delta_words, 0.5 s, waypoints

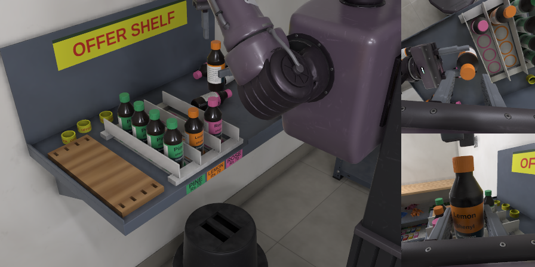R 35 559 1156, -86 0 -51, -51 0 86, 48. L 31 450 1155, 0 100 0, -96 0 -27, 42. Base. Camera 743, -1 56 83, 100 2 0

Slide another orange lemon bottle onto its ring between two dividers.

R right 0 tipaway 0 close 6 L right 1 down 34 near 1 B500500500
